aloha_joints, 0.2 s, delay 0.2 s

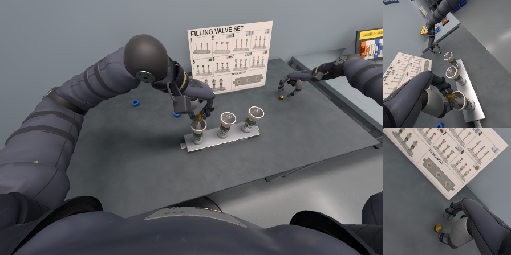R joints 88 53 -100 51 122 -50 -44, 672 -446 48, 0 0 -100, 86 51 0, 35, tips 15 22 125, 24 72 125, 6 71 125, -10 40 67, -21 39 60. L joints 74 28 -58 130 72 -88 34, 380 -5 186, 1 0 -100, -50 86 0, 15, tips 15 -31 124, 24 -61 125, 6 -60 125, -10 -43 56, -22 -42 50. Torso joints 686. Base. Camera 121 3 505, 55 3 -83, 6 -100 0
[1.294, 0.493, -1.005, 2.266, 1.262, -1.530, 0.588, 0.15, 0.015, -0.031, 0.124, 0.024, -0.061, 0.125, 0.006, -0.060, 0.125, -0.010, -0.043, 0.056, -0.022, -0.042, 0.050, 1.536, 0.926, -1.752, 0.887, 2.131, -0.881, -0.776, 0.36, 0.015, 0.022, 0.125, 0.024, 0.072, 0.125, 0.006, 0.071, 0.125, -0.010, 0.040, 0.067, -0.021, 0.039, 0.060, 0.686, 0.000, 0.000, 0.000]

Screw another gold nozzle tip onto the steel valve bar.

[1.286, 0.497, -1.006, 2.270, 1.259, -1.525, 0.587, 0.00, 0.016, -0.042, 0.121, 0.023, -0.055, 0.123, 0.006, -0.056, 0.123, -0.011, -0.042, 0.056, -0.021, -0.042, 0.051, 1.525, 0.925, -1.748, 0.884, 2.133, -0.875, -0.782, 0.36, 0.015, 0.022, 0.125, 0.023, 0.071, 0.126, 0.006, 0.072, 0.125, -0.010, 0.040, 0.067, -0.021, 0.039, 0.060, 0.686, 0.000, 0.000, 0.000]
